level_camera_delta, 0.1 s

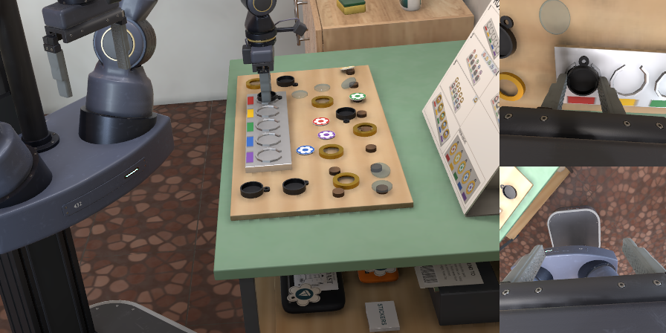R -281 450 1134, 0 100 0, -62 0 -78, 110. L -30 739 1664, 0 100 0, -4 0 -100, 43. Camera 1583, -5 49 87, 100 9 0

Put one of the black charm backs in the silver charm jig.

R500500500500500500500 L500501500500500500512
